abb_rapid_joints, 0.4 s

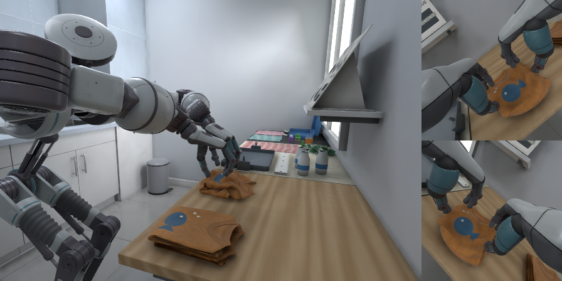R joints -42 135 71 126 43 -66 88, 714 -66 84, 16 4 -99, 98 14 17, 45, tips 22 25 153, 30 90 155, 6 90 154. L joints 128 50 -97 122 48 -57 64, 729 64 84, 14 -8 -99, -91 38 -16, 46, tips 21 -25 153, 30 -91 155, 6 -91 155. Torso joints 284. Base. Camera 816 -886 358, -15 97 -19, 99 15 1
T_ROB_R: MoveAbsJ [-42.1,134.7,71.0,126.1,42.6,-66.5,87.5], vmax, fine, tool0;
T_ROB_R: g_MoveTo 44.8;
T_ROB_R: Set_thumb [21.6,25.2,153.5];
T_ROB_R: Set_index [30.0,90.4,154.7];
T_ROB_R: Set_middle [5.7,90.4,154.4];
T_ROB_L: MoveAbsJ [127.8,49.9,-97.2,122.3,47.7,-56.8,64.0], vmax, fine, tool0;
T_ROB_L: g_MoveTo 45.6;
T_ROB_L: Set_thumb [21.3,-24.8,153.1];
T_ROB_L: Set_index [29.7,-91.0,154.6];
T_ROB_L: Set_middle [5.7,-90.6,154.6];
Set_torso [284.4];
Set_base [0.0,0.0,0.0];

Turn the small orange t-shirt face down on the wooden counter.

T_ROB_R: MoveAbsJ [-42.0,137.0,71.7,116.0,52.7,-62.0,81.5], vmax, fine, tool0;
T_ROB_R: g_MoveTo 44.9;
T_ROB_R: Set_thumb [21.7,24.9,153.6];
T_ROB_R: Set_index [29.9,90.9,154.9];
T_ROB_R: Set_middle [5.7,90.5,154.4];
T_ROB_L: MoveAbsJ [129.0,46.1,-97.3,112.2,58.5,-56.1,57.4], vmax, fine, tool0;
T_ROB_L: g_MoveTo 45.7;
T_ROB_L: Set_thumb [21.4,-24.6,152.9];
T_ROB_L: Set_index [29.7,-91.2,154.7];
T_ROB_L: Set_middle [5.8,-91.0,154.7];
Set_torso [285.5];
Set_base [0.0,-0.1,0.0];
